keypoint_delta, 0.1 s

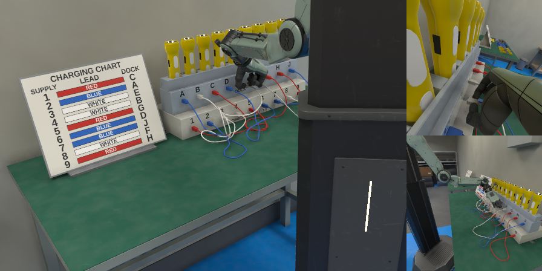R 132 483 1530, -19 92 33, 86 0 51, 1, tips 22 40 128, 25 67 131, 8 54 75, -14 52 67. Base. Camera 599, -3 40 92, 100 7 0

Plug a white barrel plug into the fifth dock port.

R498500503503500502495500498t501509496i502491495m500500499r499501500 B500500500
